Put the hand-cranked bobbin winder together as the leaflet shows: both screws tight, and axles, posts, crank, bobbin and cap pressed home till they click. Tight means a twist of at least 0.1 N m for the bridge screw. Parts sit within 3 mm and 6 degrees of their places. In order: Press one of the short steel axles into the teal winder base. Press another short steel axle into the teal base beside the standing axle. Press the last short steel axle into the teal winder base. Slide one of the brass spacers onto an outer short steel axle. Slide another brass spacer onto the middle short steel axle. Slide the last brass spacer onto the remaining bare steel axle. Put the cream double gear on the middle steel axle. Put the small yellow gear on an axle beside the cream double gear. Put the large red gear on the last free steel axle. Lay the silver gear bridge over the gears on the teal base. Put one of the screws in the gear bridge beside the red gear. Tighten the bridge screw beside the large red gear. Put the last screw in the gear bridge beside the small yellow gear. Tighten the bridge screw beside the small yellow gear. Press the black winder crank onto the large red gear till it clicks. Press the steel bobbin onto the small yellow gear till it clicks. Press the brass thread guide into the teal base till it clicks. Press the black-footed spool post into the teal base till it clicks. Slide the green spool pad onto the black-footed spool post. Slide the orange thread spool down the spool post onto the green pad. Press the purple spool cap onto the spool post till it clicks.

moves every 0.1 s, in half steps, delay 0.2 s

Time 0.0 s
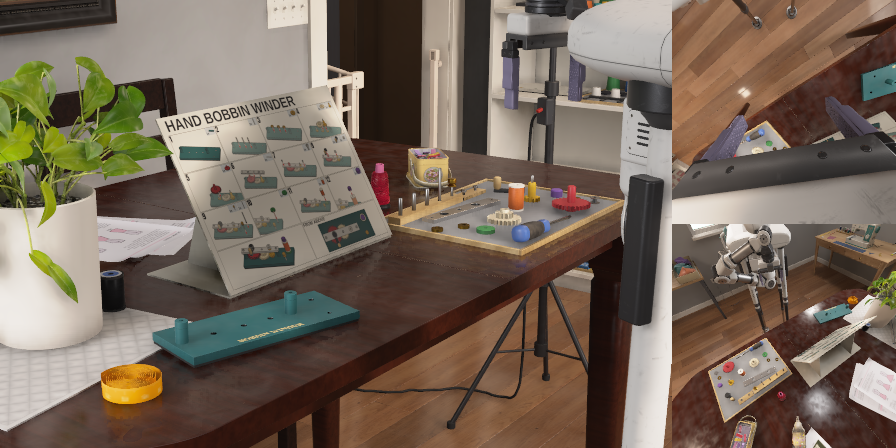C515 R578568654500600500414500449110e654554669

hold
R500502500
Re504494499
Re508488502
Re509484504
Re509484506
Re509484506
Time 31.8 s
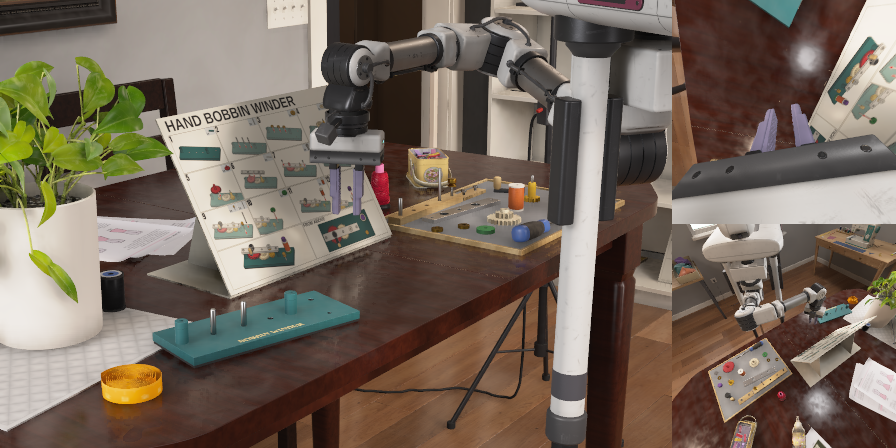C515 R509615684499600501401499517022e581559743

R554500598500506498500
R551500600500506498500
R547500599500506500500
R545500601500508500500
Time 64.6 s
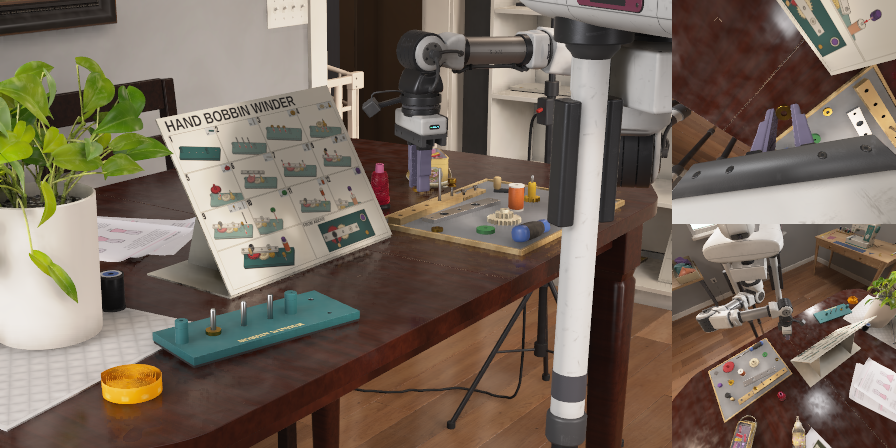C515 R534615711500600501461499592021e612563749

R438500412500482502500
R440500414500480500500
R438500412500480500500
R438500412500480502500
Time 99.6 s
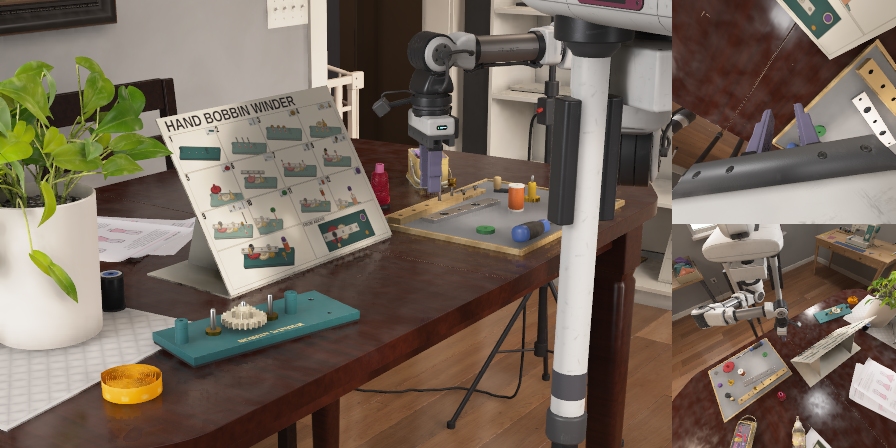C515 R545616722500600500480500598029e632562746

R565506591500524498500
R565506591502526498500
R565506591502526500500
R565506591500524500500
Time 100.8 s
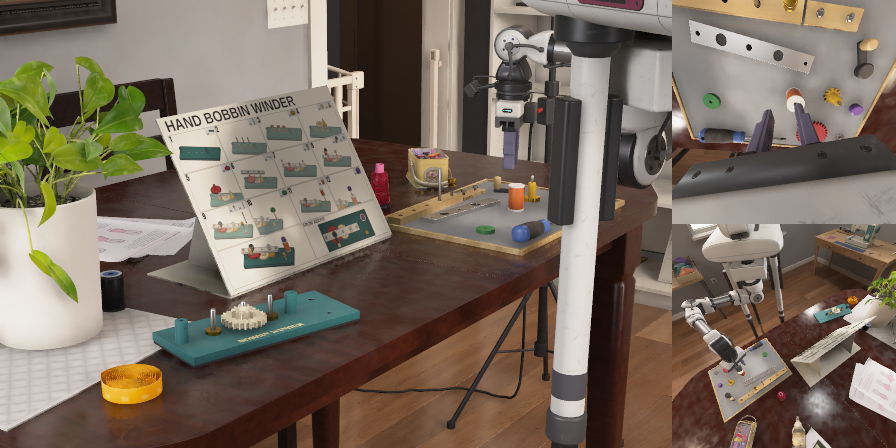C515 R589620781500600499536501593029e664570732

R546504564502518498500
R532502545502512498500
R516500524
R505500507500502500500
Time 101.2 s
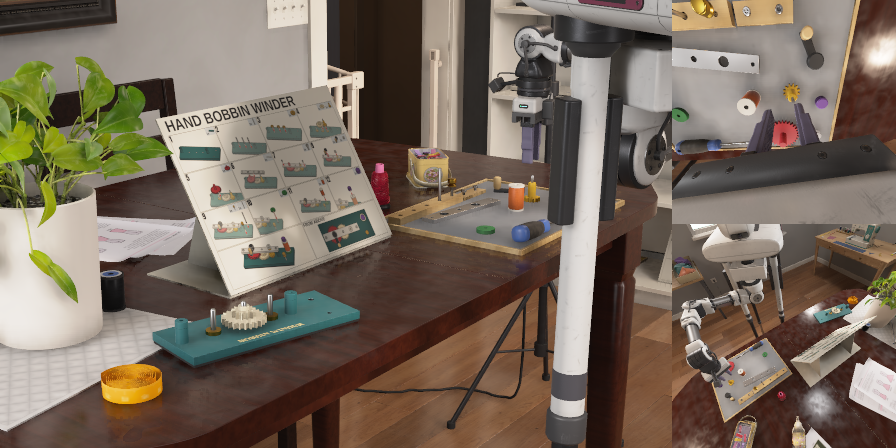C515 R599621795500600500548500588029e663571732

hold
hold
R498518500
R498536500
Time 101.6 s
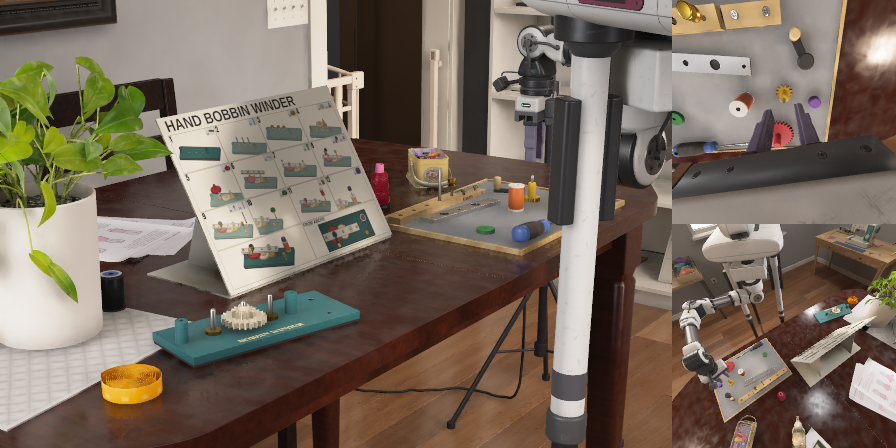C515 R600621796500600499549500587029e663571732

R500544502
R500540500
R498538500
R500538500e504526501
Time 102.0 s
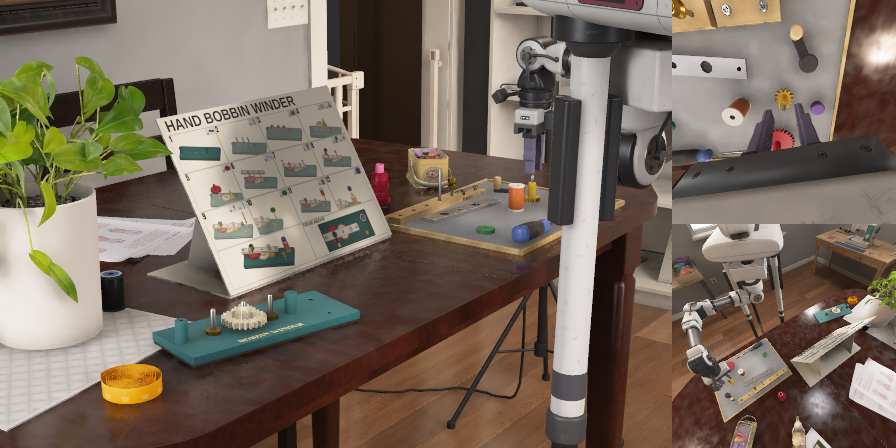C515 R600629796500600499549500587029e664575733

R500536500
R500532500
R500520500
R500506500
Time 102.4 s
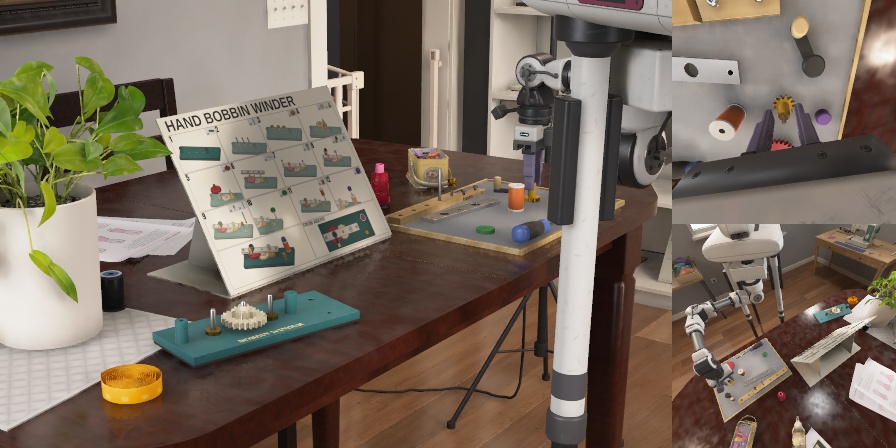C515 R600637796500600499549500587029e664580733

hold
R500498500500500500471
hold
hold
hold
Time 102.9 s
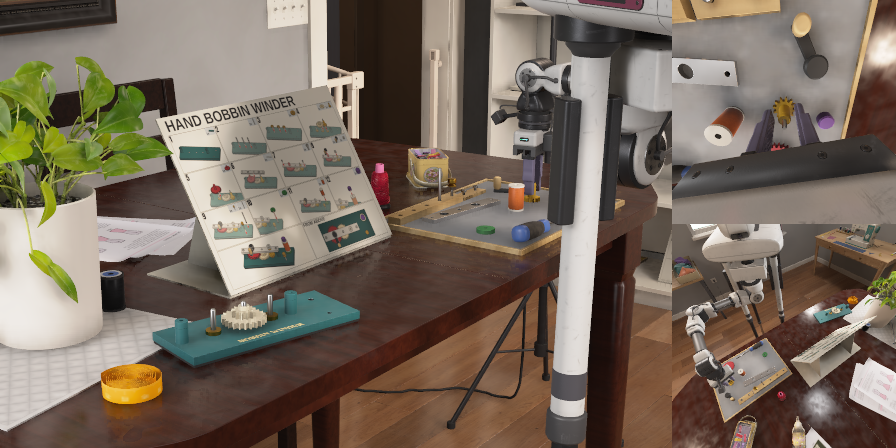C515 R600638796500600499549500587029e664580733

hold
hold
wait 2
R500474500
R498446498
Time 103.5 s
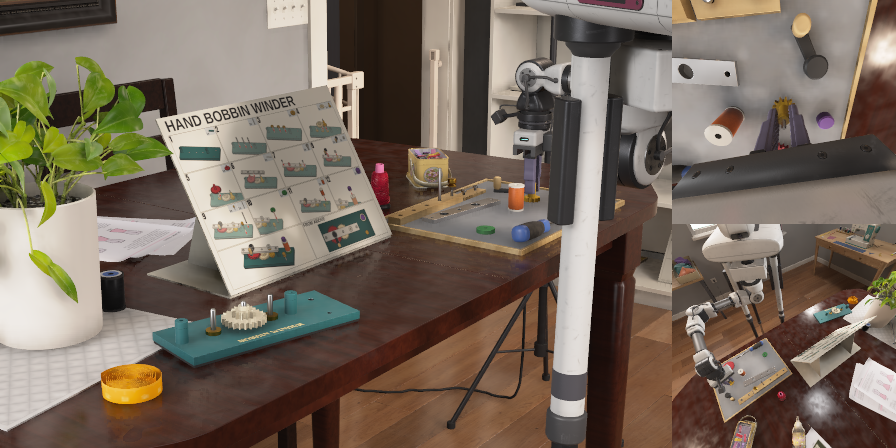C515 R600638796500600499549500587015e664580733

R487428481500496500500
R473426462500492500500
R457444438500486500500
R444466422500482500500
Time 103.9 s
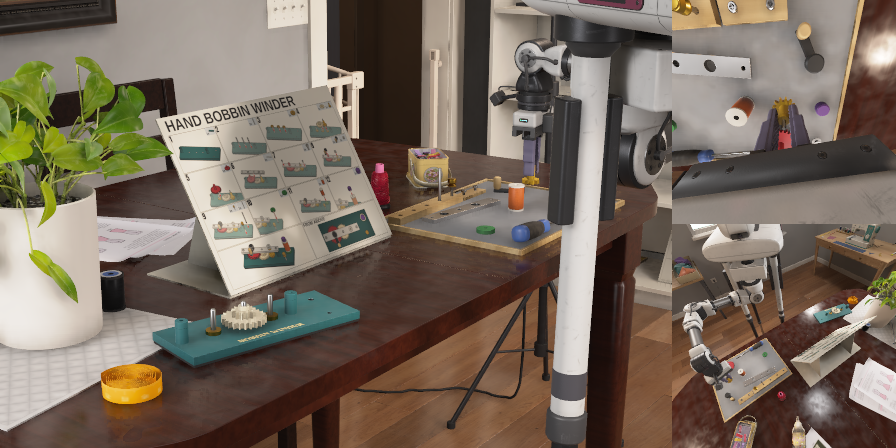C515 R597624792500600500546500589015e664573732

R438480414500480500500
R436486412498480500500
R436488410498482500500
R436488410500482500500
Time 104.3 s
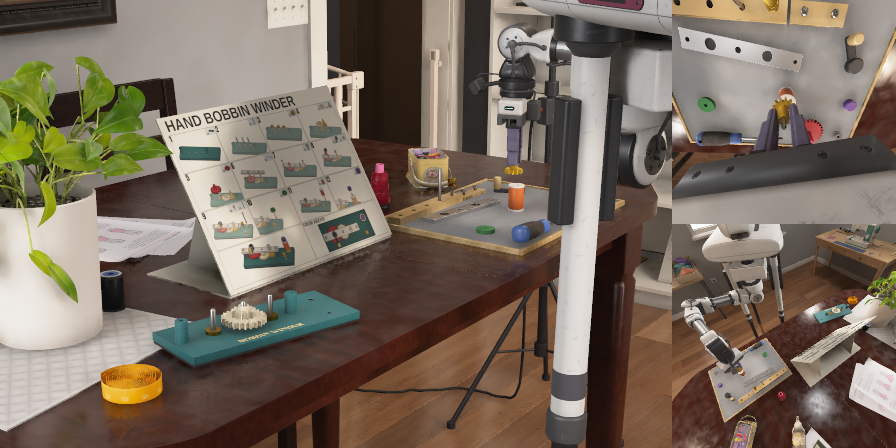C515 R584618774500600501533499594015e663569732

R436488410500480500500
R436488410498480502500
R436488412498480502500
R436488412500480500500e452490527
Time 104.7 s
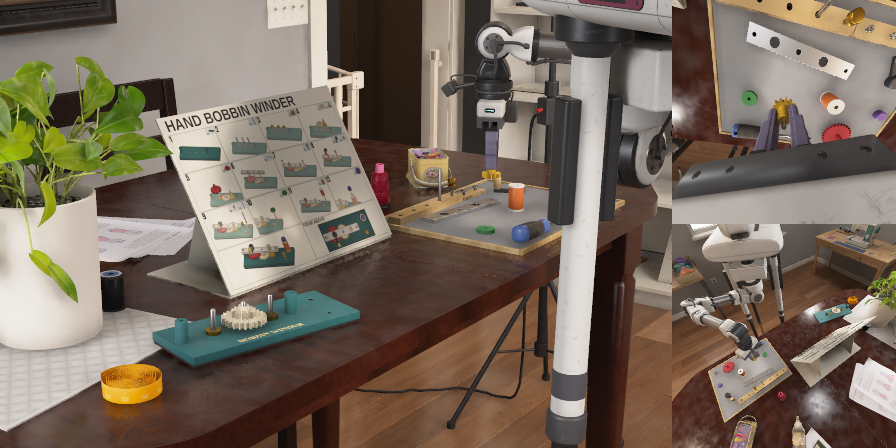C515 R570616755500600501519499598015e658565735

R436486412500480500500
R436486410500480500500
R436488412498480500500
R436490412498480500500
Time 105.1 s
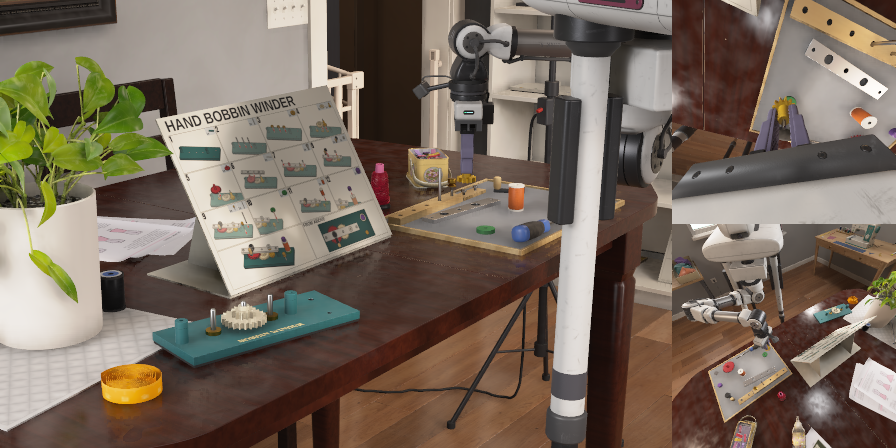C515 R557613735501600501505499600015e646562740

R436492410500480502500
R436496410500482502500
R436498410500482500500
R436500412500480500500e396488512
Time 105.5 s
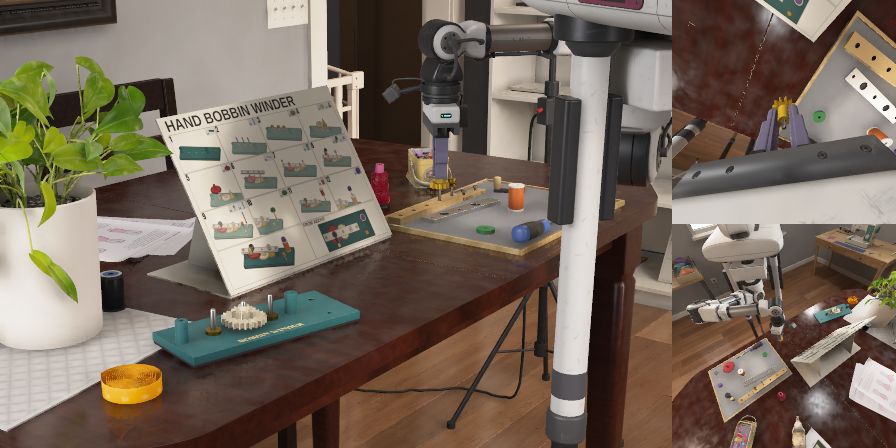C515 R543611716500600501490499600015e628556745

R436500412500480502500e387518514
R436500412498480502500e383518505
R436500410498480500500e384500491
R436500410500480500500e386488479
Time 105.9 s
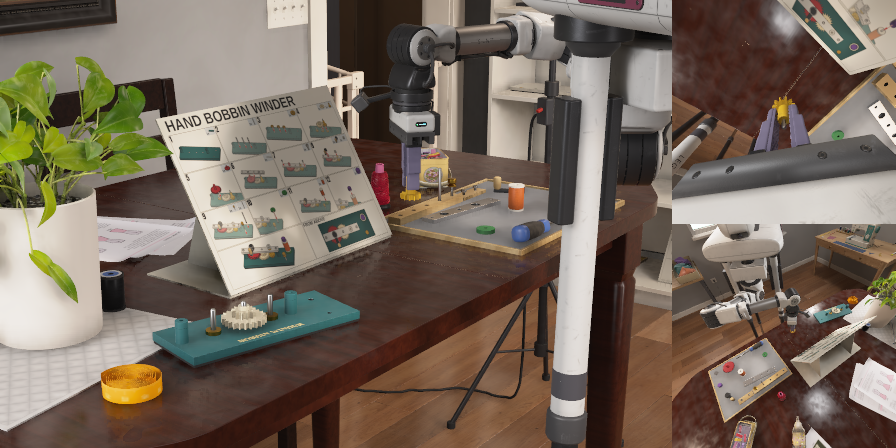C515 R529611697500600501475499597015e603557747

R436500410500480502500e390488470
R436500412500480502500e393490462
R436500412500480500500e387514461
R436500410500480502500e386530457
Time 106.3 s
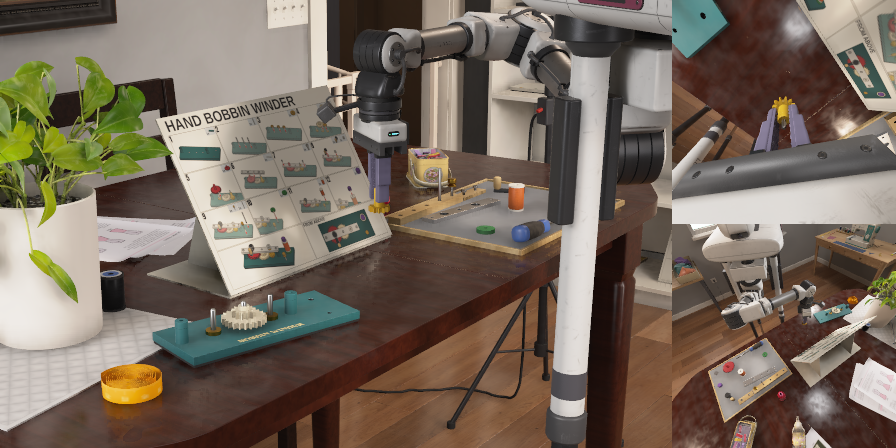C515 R515611678500600501461499592015e579554740

R436504410500482502500e396524449
R438506412500482500500
R438512412500480500500
R438522412500480502500
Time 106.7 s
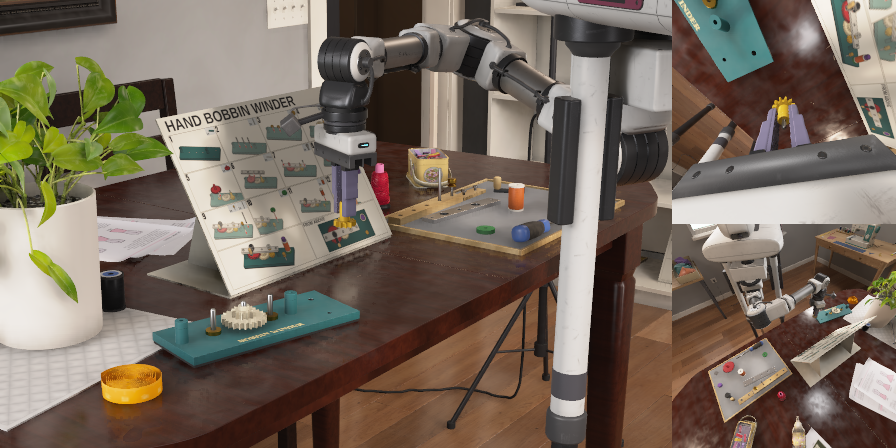C515 R501612658500600502448499586015e555558729

R438526414500480502500
R437526416500482502500
R441526419500482502500
R446524424500482502500
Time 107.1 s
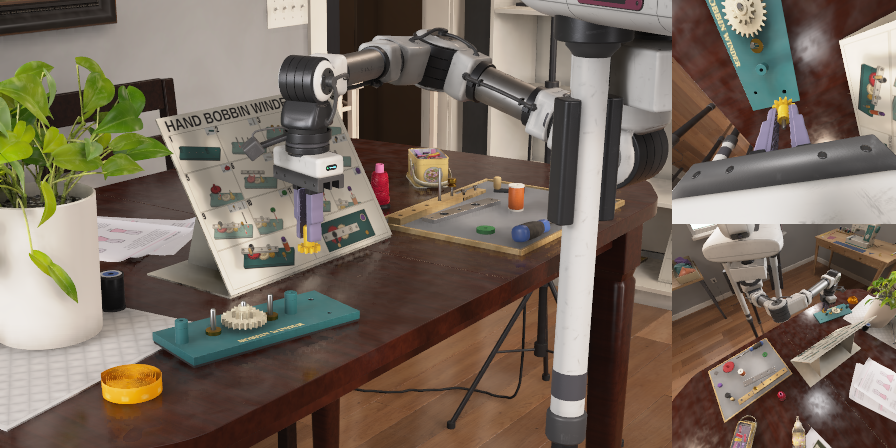C515 R488617639500600502436499577015e539561713

R455518440500486502500
R468512457500490502500
R484508478
hold
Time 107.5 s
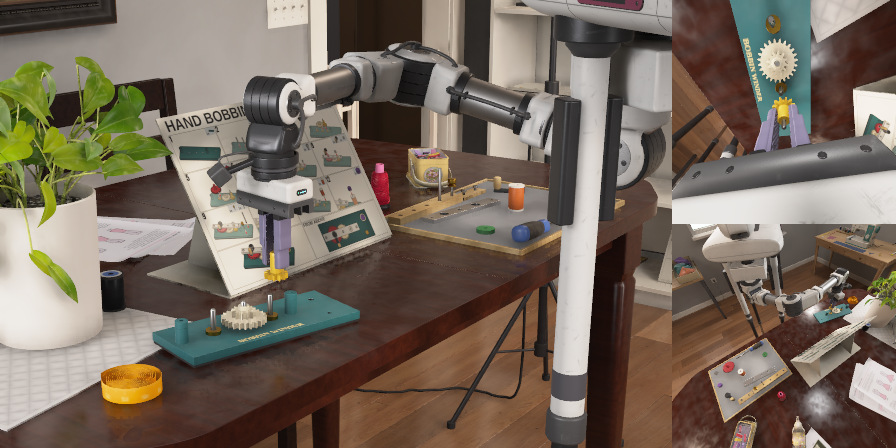C515 R478621626499600502429498570015e530564699

hold
R500498502
hold
hold
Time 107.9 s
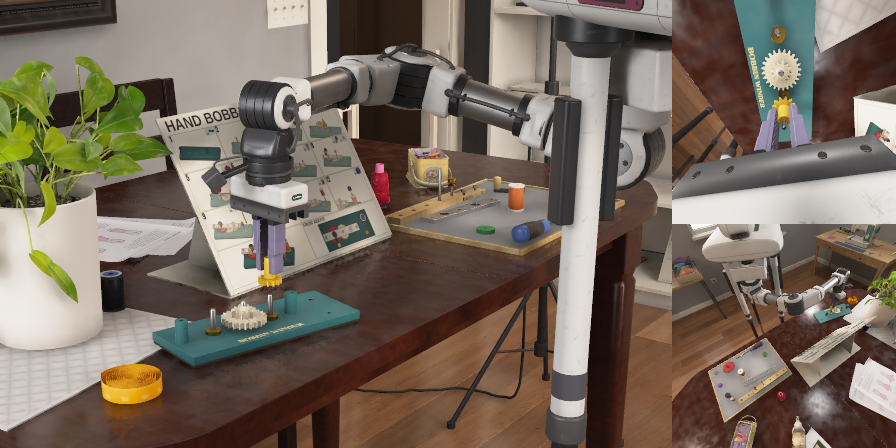C515 R478621625499600502428498570015e529565698

R500502500
R500508500
R500512500
R500512502
R500512502
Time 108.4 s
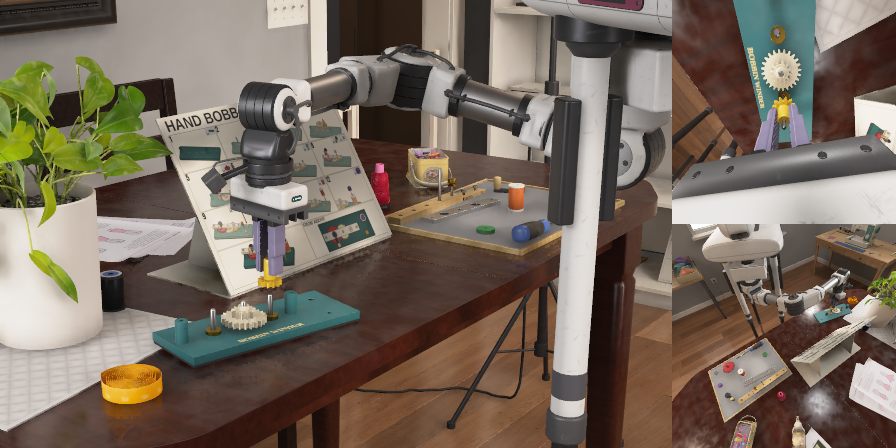C515 R478623625499600502428498570015e529565698

R500512500
R500512500
R500510500
R500510500
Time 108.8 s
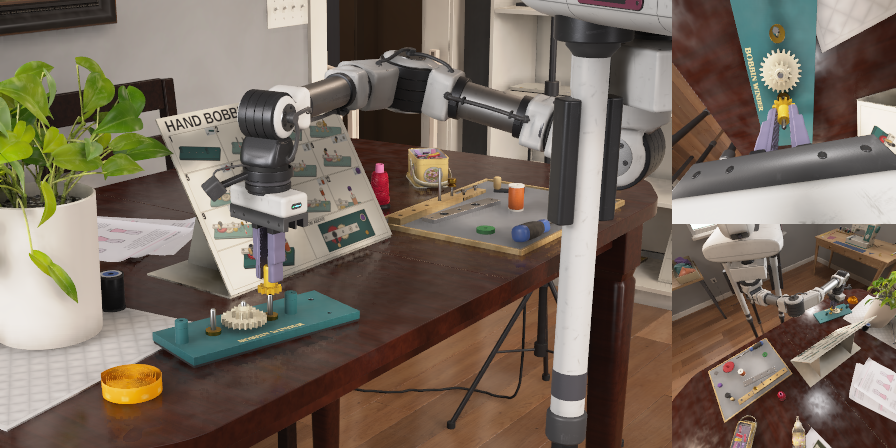C515 R478625625499600502428498570015e529567699

R500512500
R500512500
R500512500
R500512500
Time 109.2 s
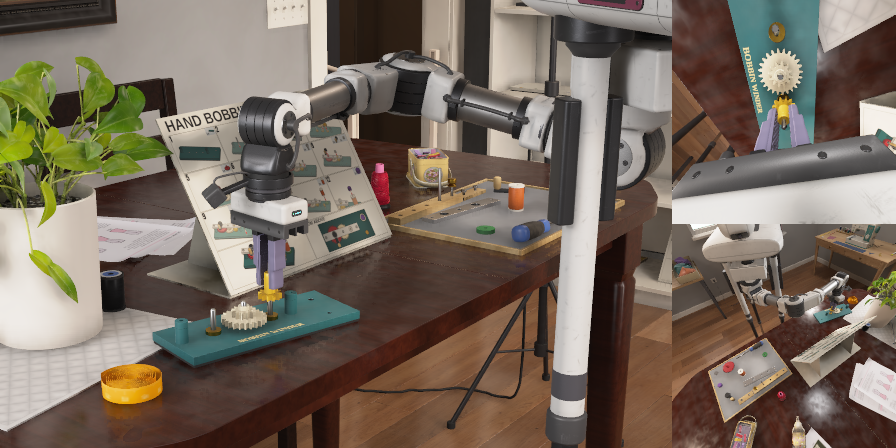C515 R478628625499600502428498570015e529568699

R500512500
R500510500
R500510500
R500512500
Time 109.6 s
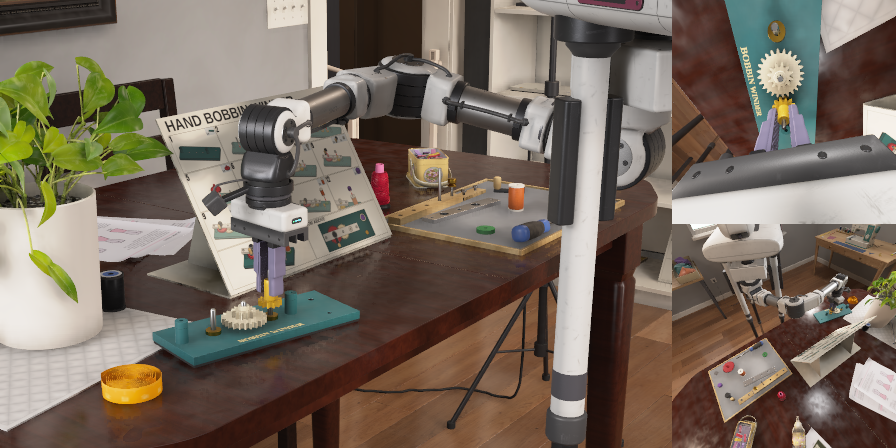C515 R478630625499600502428498570015e528569699

R500512500
R500512500
R500510500
R500510502
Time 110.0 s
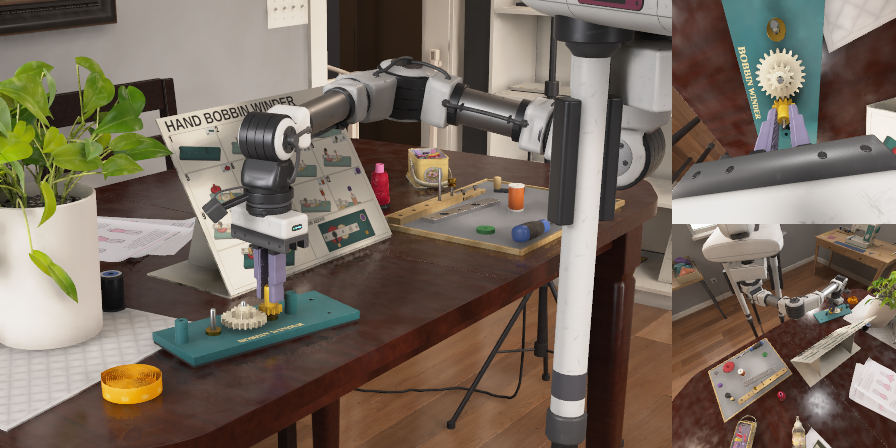C515 R478633625499600502428498570015e528570699

R500508502
R500508500
hold
R500500500
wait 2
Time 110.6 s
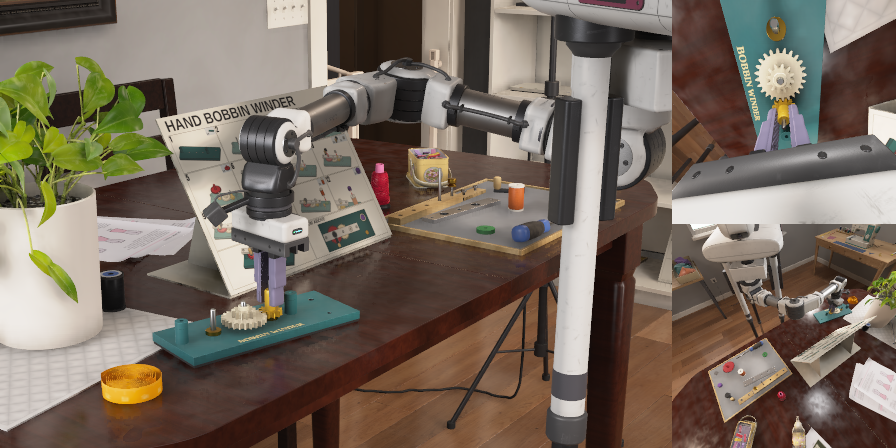C515 R478633625499600502428498570015e528570699

hold
hold
hold
R500502502500500500510
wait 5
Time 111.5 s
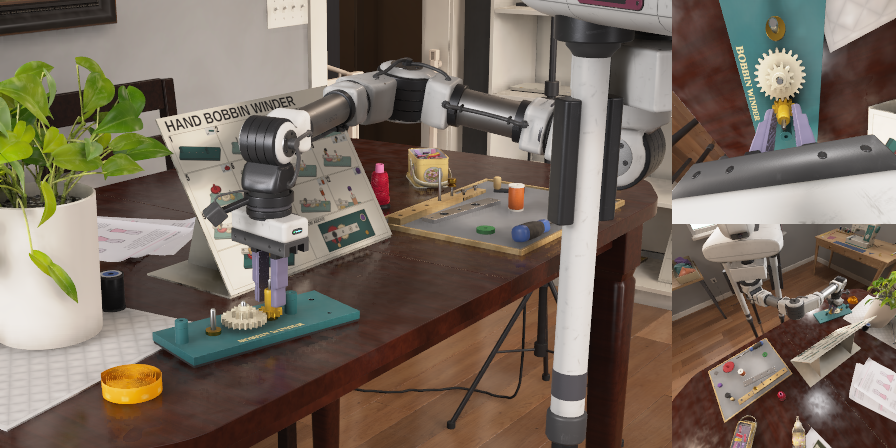C515 R478634626499600502428498570025e528570699

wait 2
R500472500
R504446503500500500504
R518434520500504500500
R537438540500510500500
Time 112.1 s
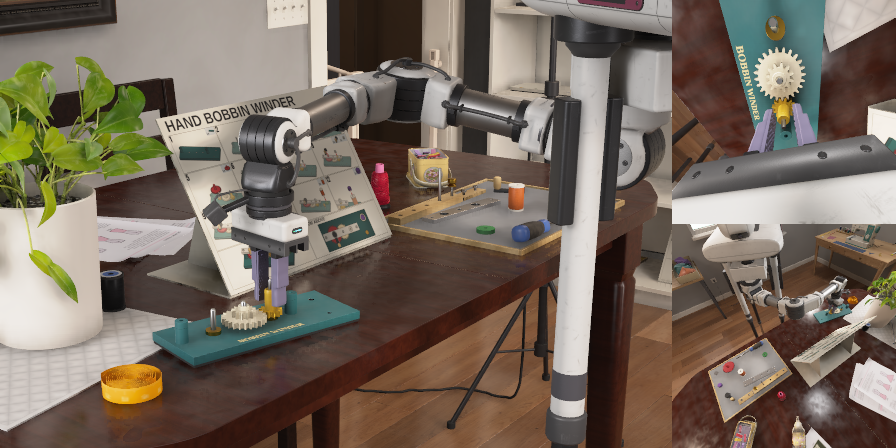C515 R478630626499600502428498570025e529568699

R555456562498518500500
R568476577498522498500
R575488582500522498500
R577490583500524498500
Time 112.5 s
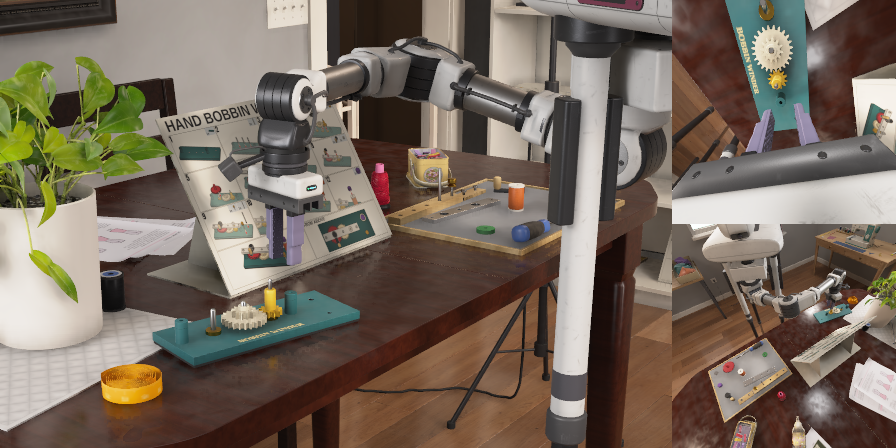C515 R487619636499600501435498576029e539561713

R577490583500524498500
R575492584500524498500
R575496582500524498500
R575500582500524500500
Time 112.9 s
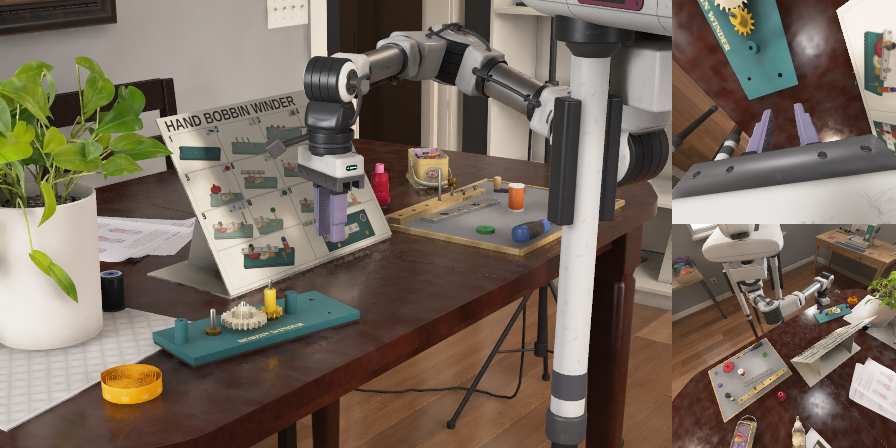C515 R503616653499600501449498586029e556558729

R577502583498522500500e606508560
R577502585498522498500e611514555
R577500585500524498500e617512546
R575500584500524498500
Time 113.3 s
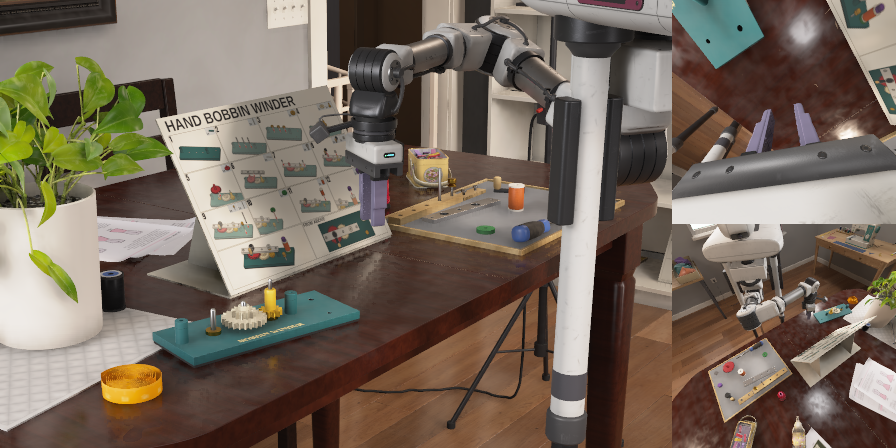C515 R519616671499600501465499594029e579559742

R575500584500524498500
R575502584500524498500
R575502582500524500500
R575500582500522500500
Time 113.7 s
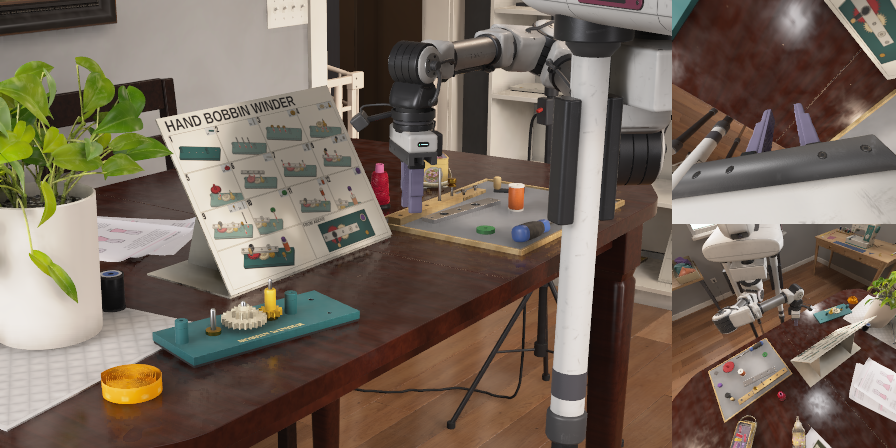C515 R536616689500600501482499598029e607562749

R577500585500522498500
R575500582500524498500e625532478
R575502582500524498500
R575504584500522500500
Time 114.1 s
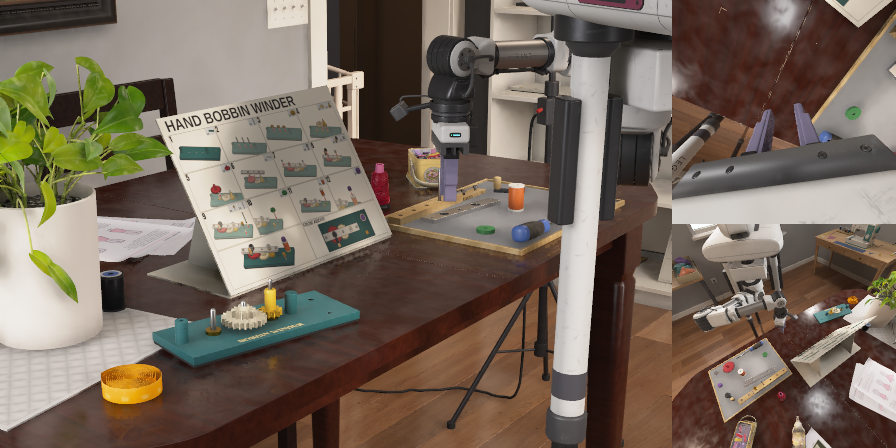C515 R552616707500600500499500600029e636568746

R575506584500522500500
R575508584500524498500e598494440
R573508582500524498500e586486438
R575508582500524498500e573502443
